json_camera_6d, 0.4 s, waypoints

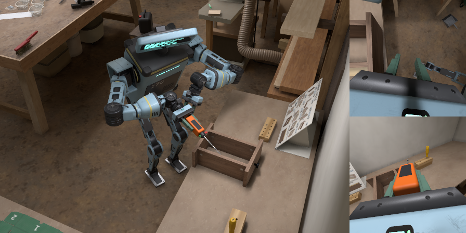R 103 51 1763, 62 68 -40, -77 40 -50, 42. L 71 -16 1962, -29 90 32, -74 -43 52, 40. Base. Camera 2312, -5 -73 -68
{"right": {"position": [0.103, 0.051, 1.763], "rotation": [0.176, -0.615, -0.769, -0.768, 0.403, -0.498], "gripper": 0.042}, "left": {"position": [0.071, -0.016, 1.962], "rotation": [-0.610, 0.087, -0.788, -0.738, -0.425, 0.524], "gripper": 0.040}, "base": [0.000, 0.000, 0.000]}

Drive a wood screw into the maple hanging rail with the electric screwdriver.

{"right": {"position": [0.047, 0.059, 1.873], "rotation": [-0.031, -0.888, -0.459, -0.794, 0.301, -0.529], "gripper": 0.032}, "left": {"position": [0.071, -0.016, 1.962], "rotation": [-0.610, 0.088, -0.787, -0.738, -0.425, 0.524], "gripper": 0.040}, "base": [0.000, 0.000, 0.000]}
